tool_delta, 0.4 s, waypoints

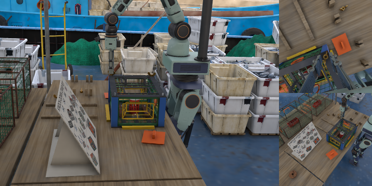R -138 481 1917, 2 100 0, 1 0 100, 29. Base. Camera 681, 1 31 95, 100 -4 0

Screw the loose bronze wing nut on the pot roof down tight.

R489521489501502500471 B500500500
